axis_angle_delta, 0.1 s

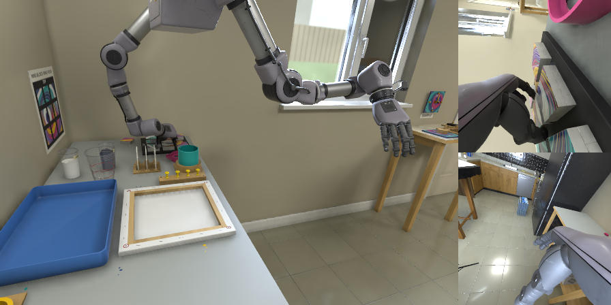R 557 -412 251, 28 -10 -95, -47 -88 -5, 96, tips 15 -12 123, 26 105 124, 5 106 125, -16 106 122, -40 102 103. L 2 405 35, -8 78 -62, -98 -19 -11, 37, tips 15 -11 124, 24 -81 126, 5 -45 63, -12 -43 55, -28 -41 51. Base. Camera -204 -852 474, 39 84 -37, 92 -39 6

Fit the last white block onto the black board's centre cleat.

right position: 0.0 0.0 0.0
left position: -0.1 0.1 0.7; rotation: 0.12 -0.14 0.98 0.2; gripper: 3.8; thumb: 0.0 0.2 0.0; index: 0.0 -0.2 0.0; middle: 0.0 0.0 0.0; ring: 0.0 0.0 0.0; little: 0.0 0.0 0.0
base: 0.0 0.0 0.0
